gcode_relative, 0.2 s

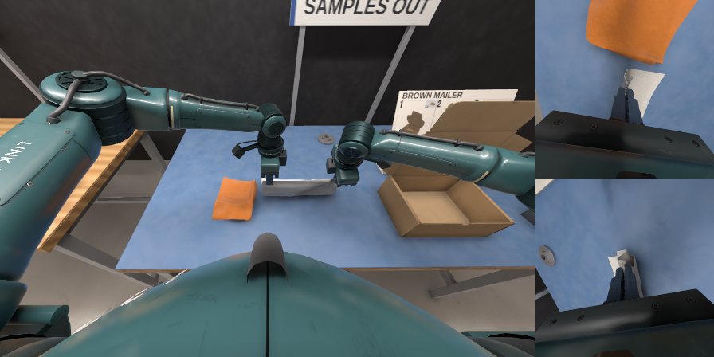R 482 -222 100, 30 -16 -94, -95 0 -30, 3. L 477 -6 100, 1 1 -100, 100 -1 1, 2. Base. Head 0 49. Camera 108 0 527, 66 0 -75, 0 -100 0

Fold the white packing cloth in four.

T1 G91 G1 X-29.9 Y-0.1 Z-28.3 A0.0 B-5.5 C-0.2 S4.4
T2 G91 G1 X-31.9 Y-0.1 Z-31.4 A0.0 B0.0 C0.0 S0.0
